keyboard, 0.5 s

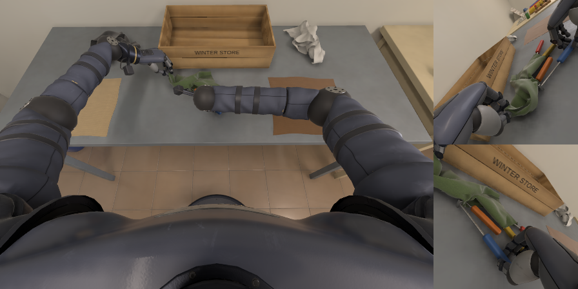R -8 577 417, 0 100 0, 35 0 94, 7, tips 19 42 121, 16 65 125, 4 61 125, -12 59 120, -27 59 109. L -212 545 576, 23 97 12, -86 26 -44, 0, tips 16 -49 120, 21 -58 126, 4 -51 123, -12 -51 122, -28 -53 110. Base. Head 0 66. Camera 596, 0 91 41, 100 0 0

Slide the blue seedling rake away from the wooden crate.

R> d3 s17 q8 x7 thumb -3 0 1 index 0 -1 -1 ring -1 -4 0 L> d15 f2 s9 e1
